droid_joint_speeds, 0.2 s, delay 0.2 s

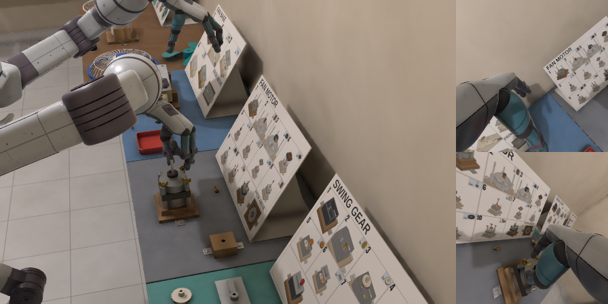R joints 151 10 -107 108 84 -107 128, 657 57 133, -3 -21 -98, 76 -64 11, 20, tips 21 30 153, 23 86 155, 9 54 93. L joints 119 66 -47 108 75 -97 34, 710 397 321, 0 0 -100, -100 0 0, 119, tips 22 14 152, 30 -130 154, 6 -130 154. Torso joints 290. Camera 737 -1275 1004, 3 84 -54, 100 -5 -2

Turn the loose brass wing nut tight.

[-0.05, -0.10, 0.06, -0.06, 0.15, 0.02, 0.03, 0.84, 0.000, 0.000, 0.000, 0.000, 0.000, 0.000, 0.000, 0.000, 0.000, -0.01, 0.00, 0.00, 0.01, -0.01, 0.00, 0.01, 0.00, 0.000, 0.000, 0.000, 0.000, 0.000, 0.000, 0.000, 0.000, 0.000, 0.006]
